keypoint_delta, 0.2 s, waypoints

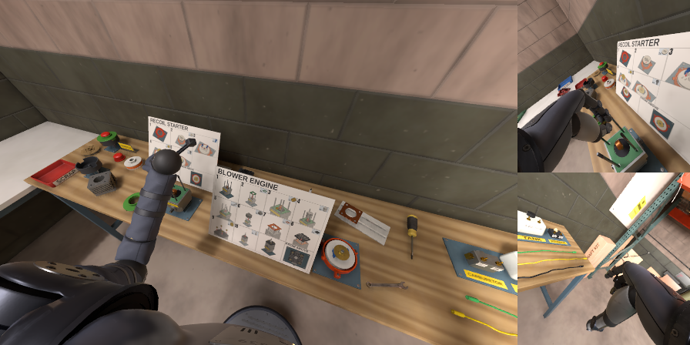R 744 499 -273, 33 94 8, 91 -34 23, 62, tips 15 -6 124, 15 99 125, 6 44 74, -10 40 66, -22 40 59. L -355 486 466, -13 96 25, 82 24 -52, 3, tips 16 -37 125, 23 -52 125, 6 -59 126, -10 -42 57, -22 -42 52. Base. Camera 1555, 0 72 69, 100 0 0

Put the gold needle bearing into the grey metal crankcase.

R500501499505498502497501500t500500500i500500500m500500500r500500500l500500500 L500533494497496513504497508t499494498i500499500m500506498r500500500l500500500
